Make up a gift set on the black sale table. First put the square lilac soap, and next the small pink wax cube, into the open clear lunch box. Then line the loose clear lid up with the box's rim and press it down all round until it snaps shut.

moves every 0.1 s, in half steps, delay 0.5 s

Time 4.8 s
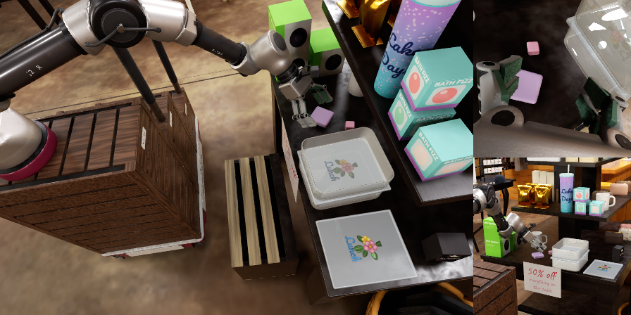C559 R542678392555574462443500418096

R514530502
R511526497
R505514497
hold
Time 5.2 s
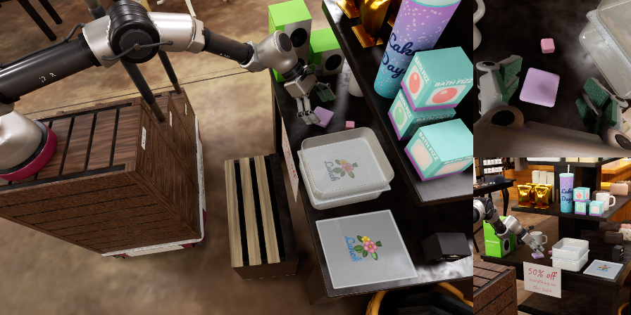C559 R547685400555575462443500418096

hold
R498496499500500500460
hold
hold
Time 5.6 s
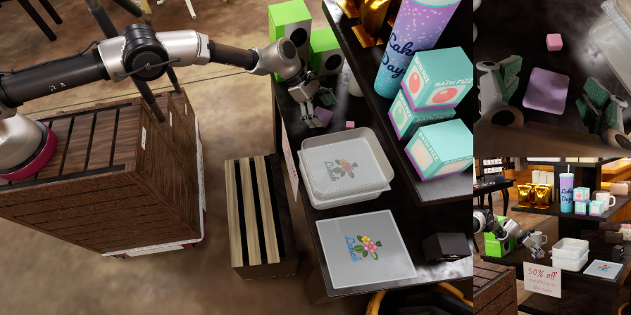C559 R550691400555575462443500418096

hold
hold
hold
hold
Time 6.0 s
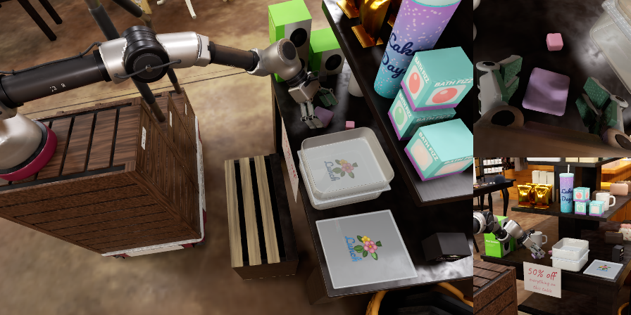C559 R550691400555575462443500418096

hold
hold
hold
hold
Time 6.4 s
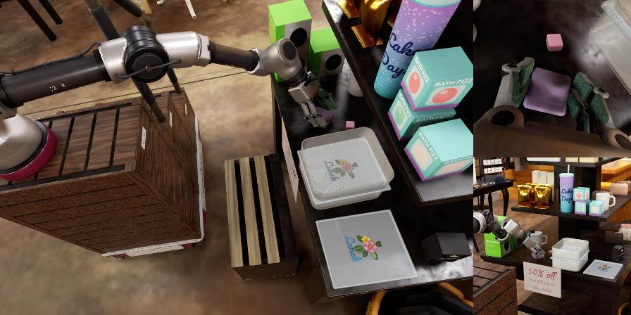C559 R550691400555575462443500418065

hold
R496496501
hold
R498496501
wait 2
R495472503
R490446506
R485422509498496499500
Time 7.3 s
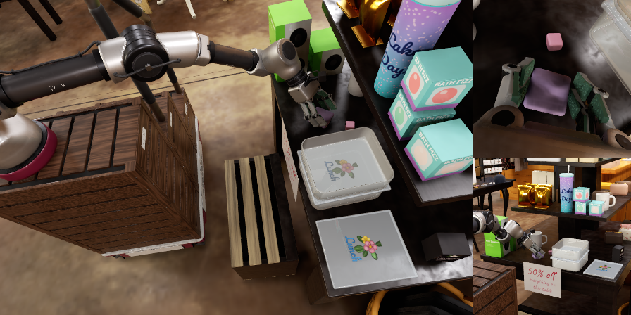C559 R550691400555575462443500418065

R481412509496490501500
R475404510493482504500
R467402506490476506500
R470406488490474508500
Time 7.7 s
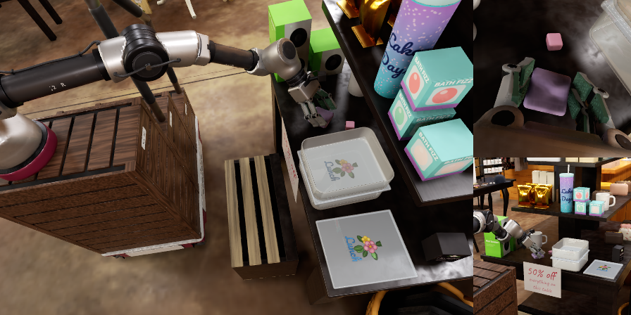C559 R550690400555574462443500418065

R476416467492474508500
R490434435496472507500
R502450412502472507500
R507472396506470508500
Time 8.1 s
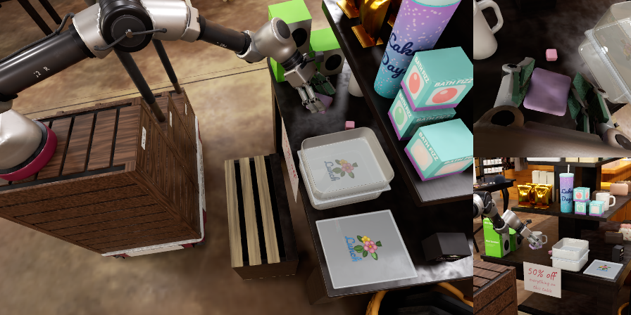C559 R546672402558573464450497414065

R504488391509468506500
R497498392509468504500
R494496397510470501500
R493496401511472497500
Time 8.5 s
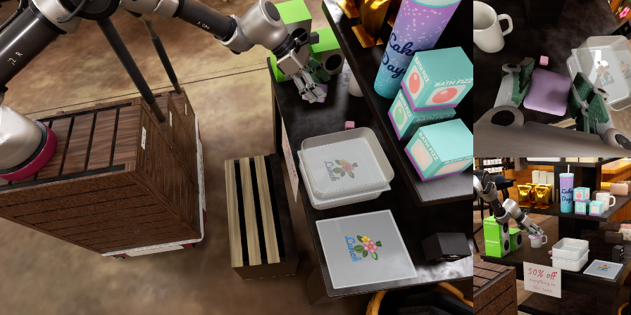C559 R542655395561574471469489406065

R493496401510476494500
R495500401504480491500
R499506409501486490500
R506522439500492494500
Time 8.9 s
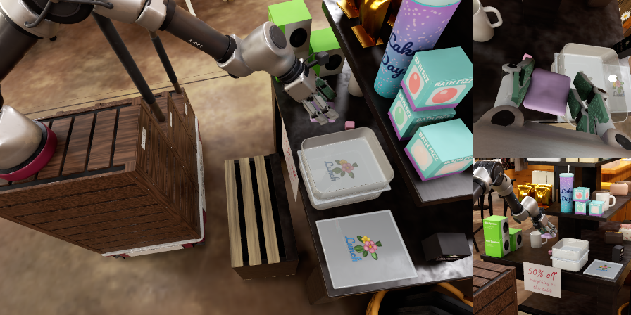C559 R543652373562578490492494401065

R509534473500496500500
R508522494500498500500
hold
hold
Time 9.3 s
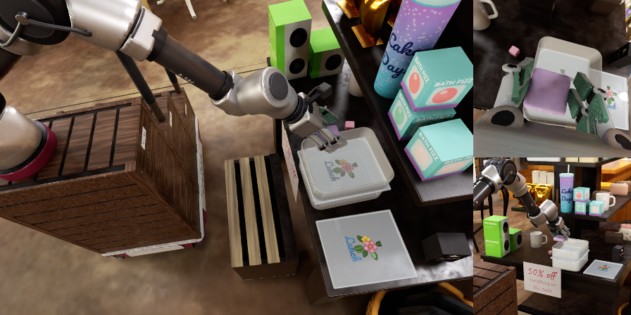C559 R542652351565576507511500401065

R498496501
R499500502
R503516503
R507534504
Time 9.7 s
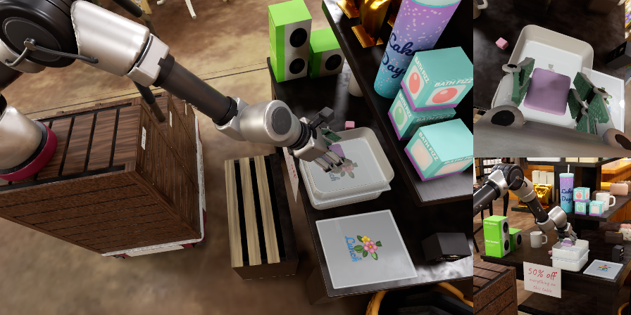C559 R544658343566575510515500401065

R510542503498502499500
R508538502
R505530503
R504522501
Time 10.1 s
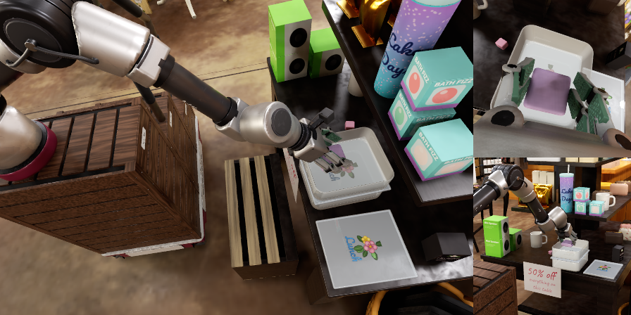C559 R544658342566574510515500401065

R502518501
R499518502500500500514
R499512502
hold
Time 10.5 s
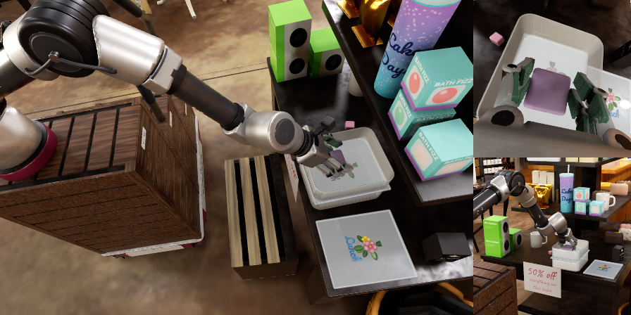C559 R546667343566574510515500401065

hold
hold
hold
R491468502
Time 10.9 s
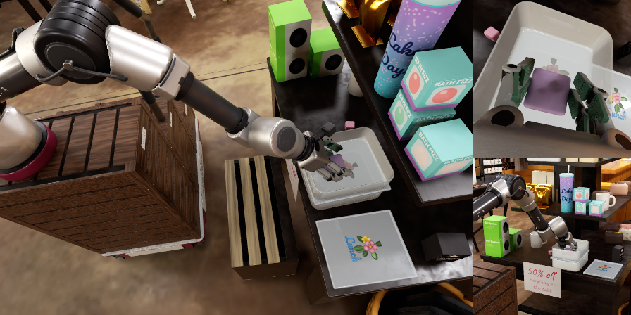C559 R547672343566575510515500401065

R485438500
R475418502
R471420509500502500477
R480440544503506503500
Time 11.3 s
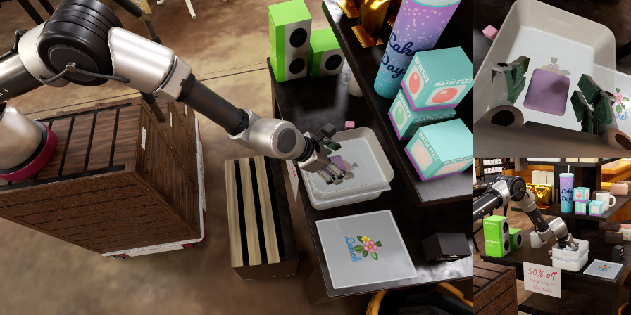C559 R547673343566575510515500401079

R494466585505512505500
R508486603506520508500
R514496605508528508500
R511502598507534506500
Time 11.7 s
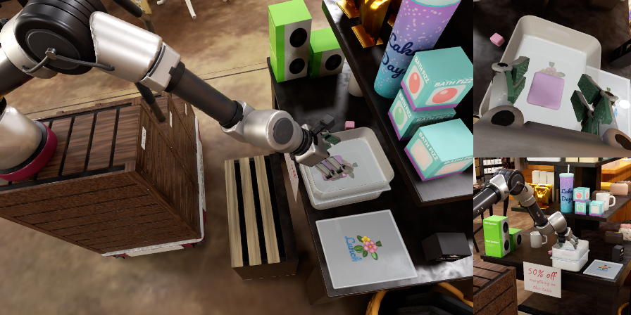C559 R544662343566574509514500401079

R507506593505534503500
R497532584503534503500
R495556575498534501500
R516564572490526491500
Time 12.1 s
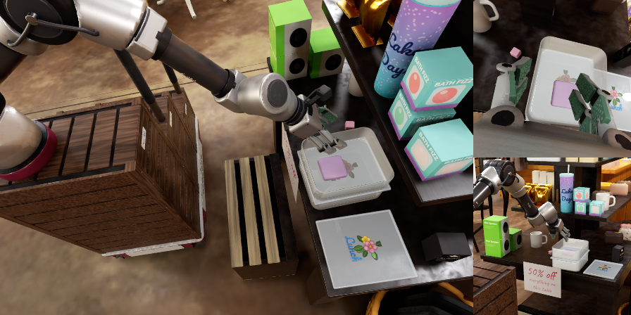C559 R543654358564576506505503400063

R542558569483514479500
R549554550480502472500
R546550531483496469500
R541546511491492473500
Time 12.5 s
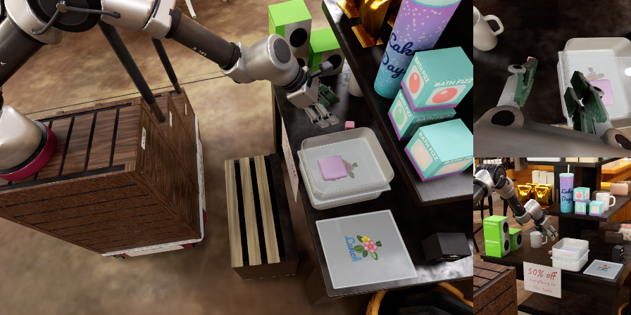C559 R544658377561579493479507402056

R535538499495492480500
R522520495
R509506498
R501496498501498498500
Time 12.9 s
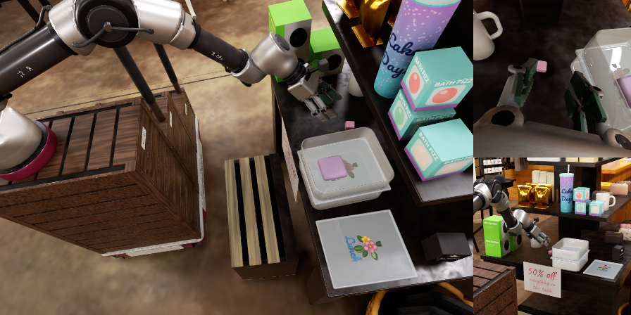C559 R551671391568570476467500406056

hold
hold
hold
hold
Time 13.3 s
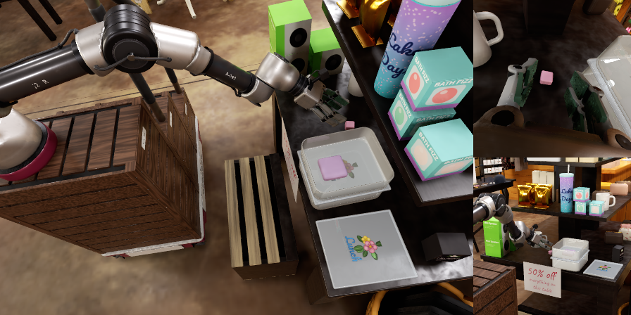C559 R558680392578558475470500405056

R499496502
R501494502
hold
hold
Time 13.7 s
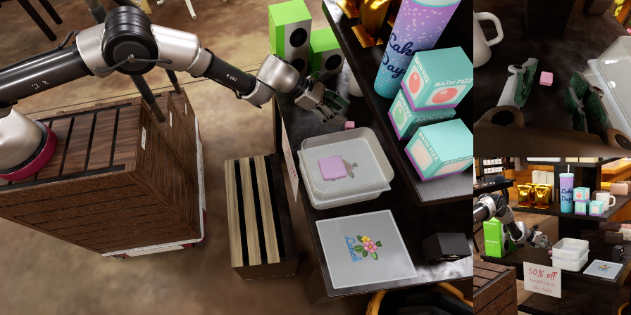C559 R559680392578558476471500404056

hold
R519510497500492500500
R541522492500484500500
R542530490500486500500
R535528495501490498500
R525530498499492498500
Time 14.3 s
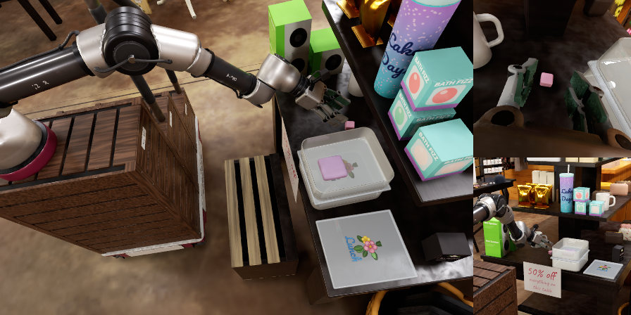C559 R559679392578558476471500404056

R517528498
R508516500
R502502501501500498500
hold
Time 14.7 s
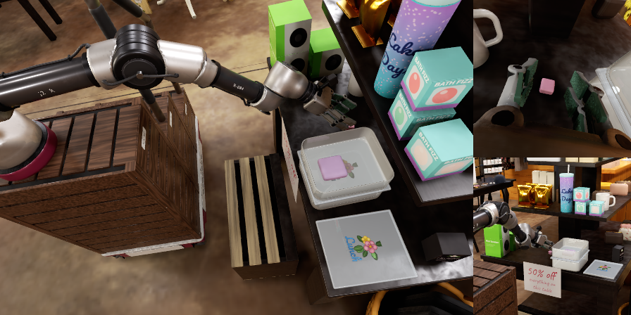C559 R566684390579558482478500402056

R498496501500500500462
hold
hold
hold
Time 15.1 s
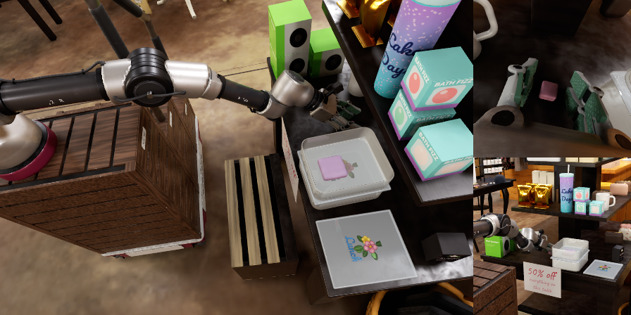C559 R570690390580558485482499402056

hold
hold
hold
hold
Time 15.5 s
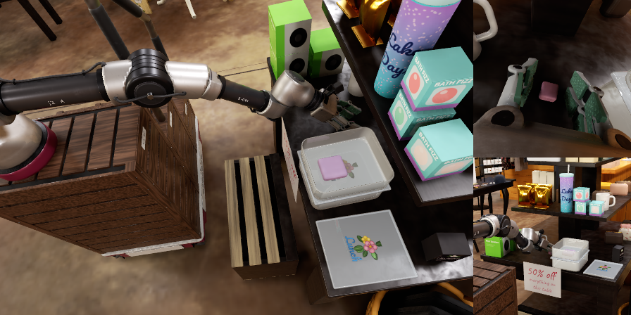C559 R570690390580558485482500402056

hold
hold
hold
hold
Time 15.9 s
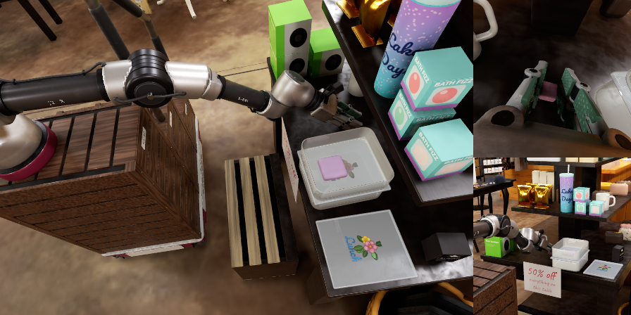C559 R570690390580558485482500402027

hold
R496496501
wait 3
R485476502
R472452505501504502500
R459436508513512512500
R448430507524522519500
R438430508531526523500
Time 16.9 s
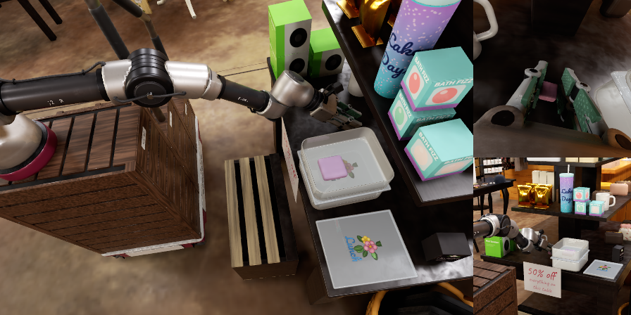C559 R570690390580558485482500402027

R430436508535526524500
R424440507534520521500
R424436505528510520500
R446424494515492512500
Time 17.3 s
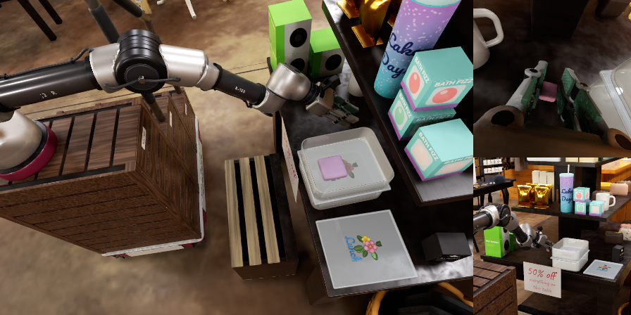C559 R565682391578560484478503403027

R468418479505478503500
R485436461497470497500
R497458450491468494500
R500476446487468493500
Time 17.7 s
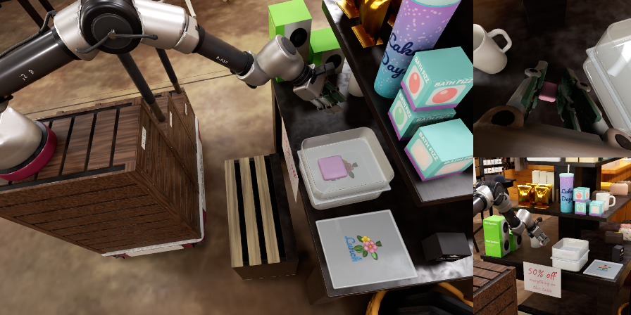C559 R550667393564576491459524412027

R500484446486470492500
R498492444486472490500
R499494440487472488500
R502494436484472483500
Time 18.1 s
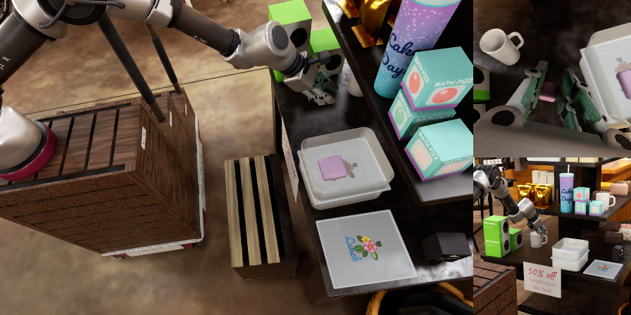C559 R545654388563578502471526408027

R503494433482474483500
R508496422484480481500
R511496410489486479500
R519502410493496480500
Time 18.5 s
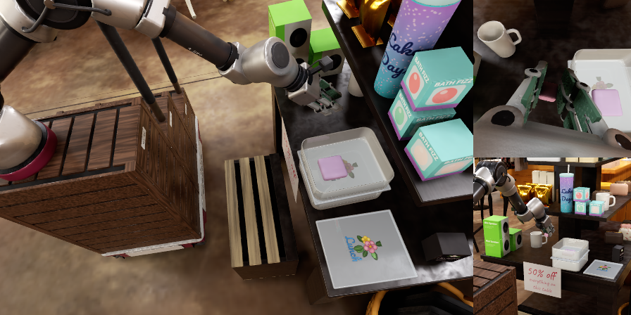C559 R546651376566575510495518402027

R527508422495508480500
R533518453497510487500
R535526484
R525520500
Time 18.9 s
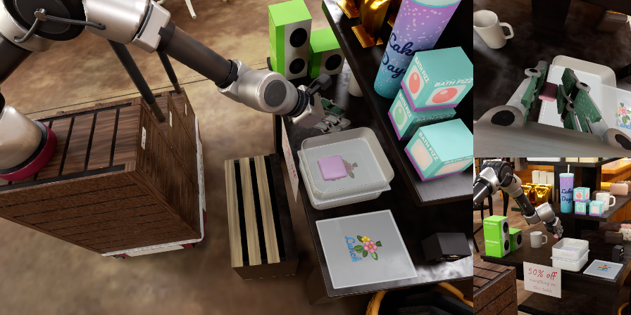C559 R547650361572567515515506401027

R509506504
hold
hold
R499496502
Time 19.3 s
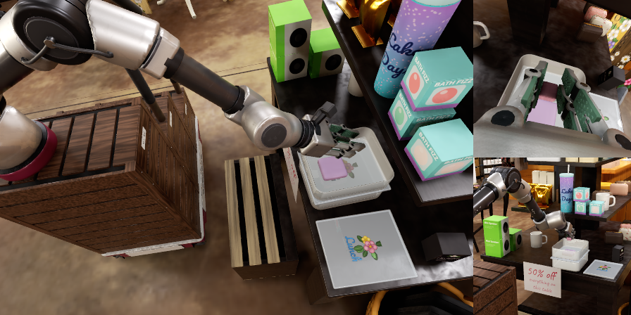C559 R553653345581558513515500401027

hold
R501504502
R513520505
R523538506
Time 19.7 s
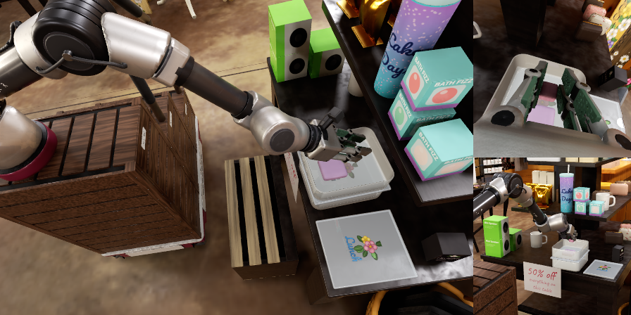C559 R556656344581558512514500401027

R526546505
R524542504
R517530505
R514522504
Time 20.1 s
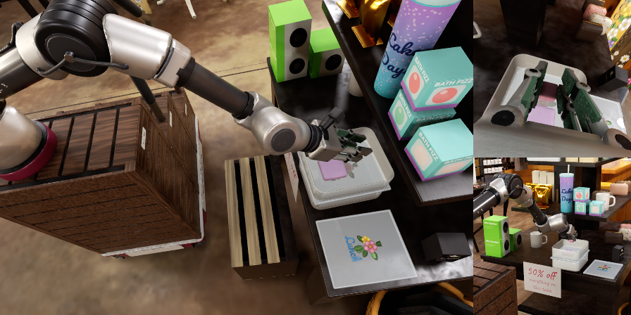C559 R558658345581558512514500401027

R511520505
R508516502501500498514
R501508502
hold
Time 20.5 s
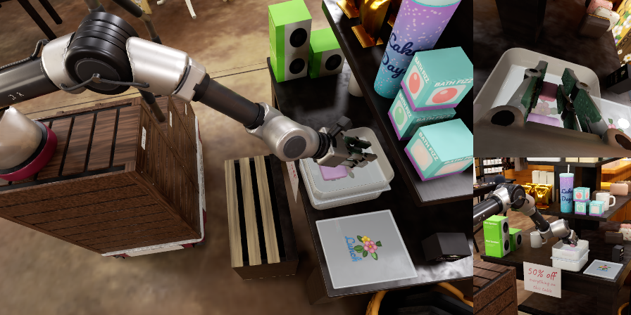C559 R563667345581558512514500401027

hold
hold
hold
hold
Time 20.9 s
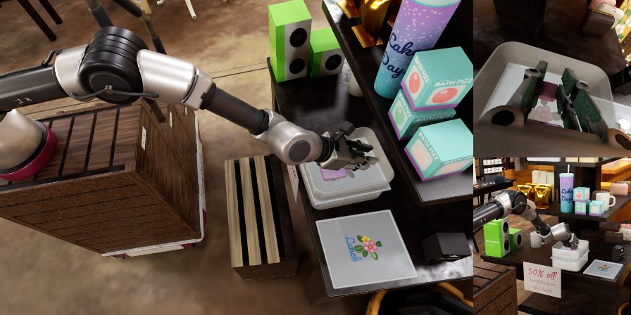C559 R565672346581558512514500401027

hold
hold
hold
R484470498
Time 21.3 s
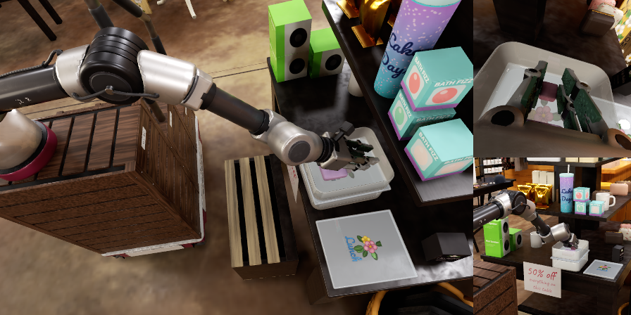C559 R565672346581557512514500401041

R468444496
R453426496
R443428489502504501460
R441436458518518503500
R446452424536534503500
R460472401552550505500
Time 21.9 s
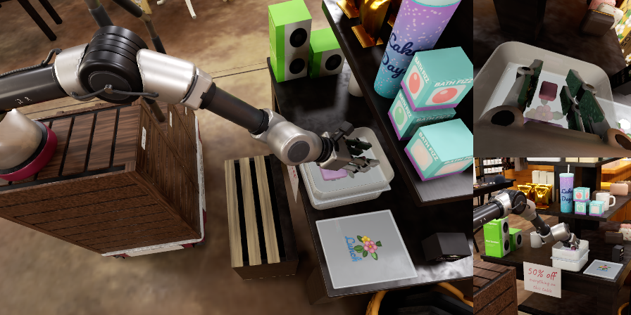C559 R563668345581557512514500401041

R475488396564560507500
R481500400569564506500
R481508408569566506500
R482518419568566508500
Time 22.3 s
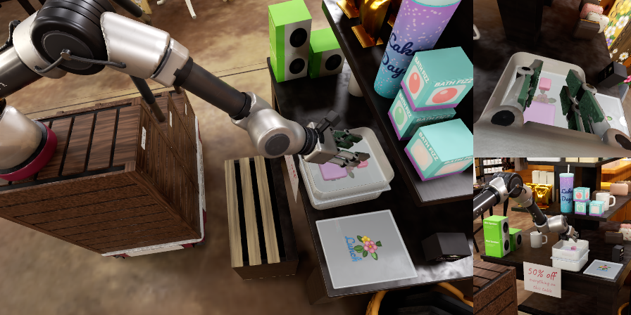C559 R553656341582557510508506401040

R483530423568566508500
R486548426567566505500
R493568434561562504500
R507576450545548503500
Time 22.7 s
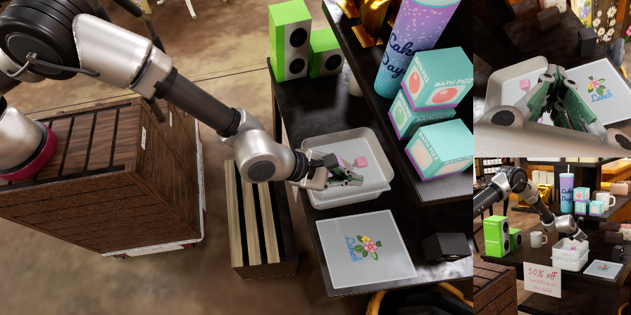C559 R547653319582557501468548418000

R519576468526530503500
R525566482510514501500
R527550493502504499500
R517524498
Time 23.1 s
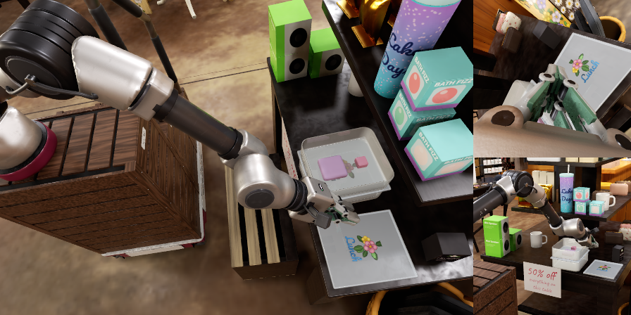C559 R544661302577563493437574476000

hold
R501494502
R499496504
R501500502
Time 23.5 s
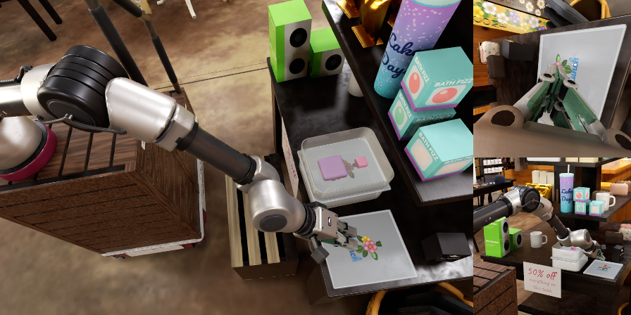C559 R548679294573567489434574510000

R514514502
R526532503
R524536502
R516530502
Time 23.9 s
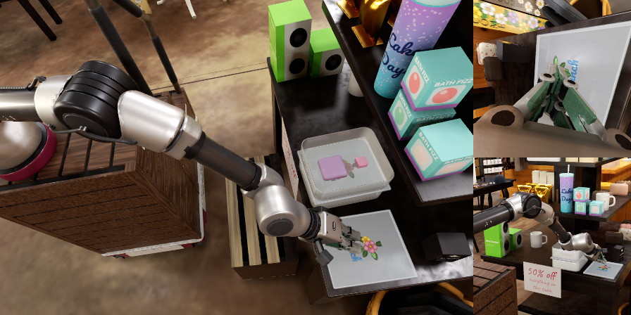C559 R549681293573567489434574510000

R508524502
R498522501
R482512499
R466502497
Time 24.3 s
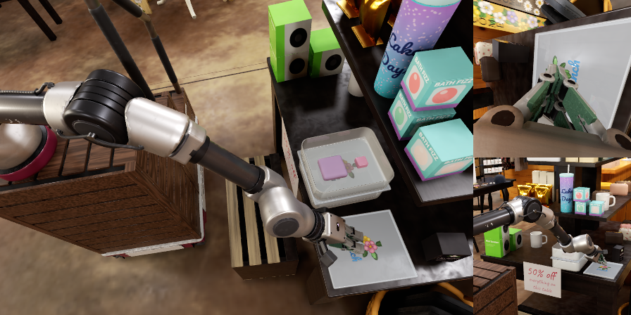C559 R553685294573567489434574510000

R457498497
R453498496
R455498497
R461496498
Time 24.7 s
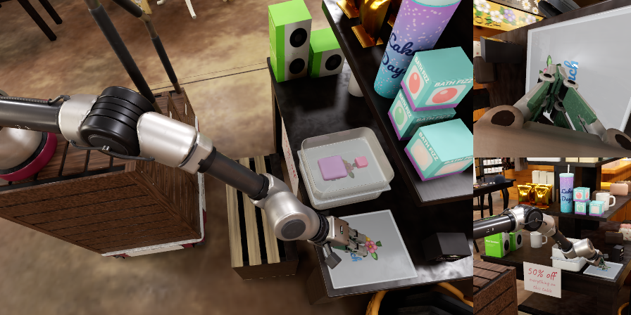C559 R555692294573567489434574510000

R473478501500500500500
R477460500499498496500
R455466497500494485500
R428486491498488475500
